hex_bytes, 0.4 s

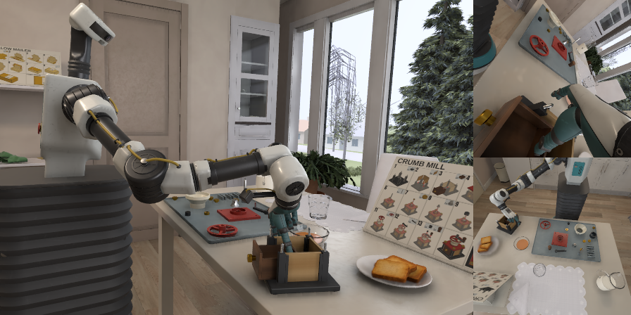R 132 326 839, 20 98 4, -15 -1 99, 96, tips 15 -12 123, 24 104 125, 7 107 125, -10 41 65, -21 39 60. Base. Camera 1143, 0 12 99, 100 -3 0

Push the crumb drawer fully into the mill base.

6687F8853800800800000800800800800800800800800800800800800800800800800800800
